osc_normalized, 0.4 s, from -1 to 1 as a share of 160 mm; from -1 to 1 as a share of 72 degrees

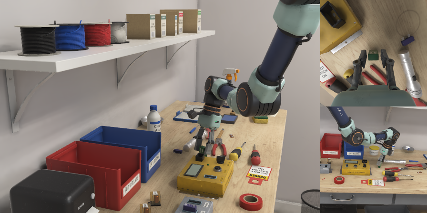R 307 -355 41, 14 24 -96, 87 -49 0, 38. Base. Camera 11 815 517, 36 -90 -26, -93 -37 0

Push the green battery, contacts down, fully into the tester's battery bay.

[-0.008, -0.009, -0.013, 0.091, -0.052, -0.001, 0.20, 0.000, 0.000, 0.000]
